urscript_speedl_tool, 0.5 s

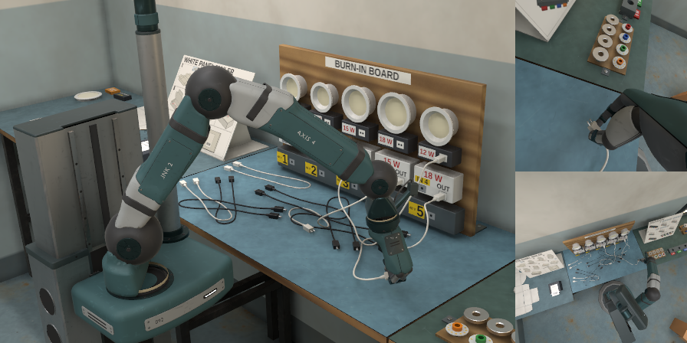R 241 752 1247, -4 81 58, 28 56 -77, 3, tips 16 34 124, 16 59 126, 7 45 63. Base. Camera 802, -2 38 93, 100 5 0

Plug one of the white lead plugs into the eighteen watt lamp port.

speedl(in_tool([0.036, -0.013, 0.019, -0.46, -0.46, -1.56]), a=5)
rq_move(255)
set_thumb([0.000, 0.000, 0.000])
set_index([0.000, 0.000, 0.000])
set_middle([0.000, 0.000, 0.000])
set_base([0.000, 0.000, 0.000])
